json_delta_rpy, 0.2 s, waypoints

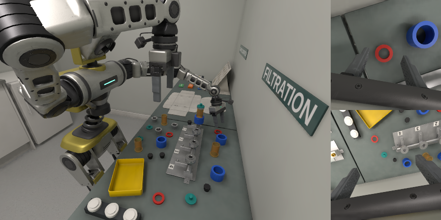R 391 -103 425, 0 0 -100, 0 100 0, 110. L 605 360 72, 30 -17 -94, -49 -87 0, 63. Base. Camera 534 -532 594, -27 84 -46, 95 31 1

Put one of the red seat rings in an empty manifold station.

{"right": {"position": {"x": 0.0, "y": 0.1, "z": 0.0}}, "left": {"position": {"x": 0.0, "y": 0.0, "z": -15.0}}}
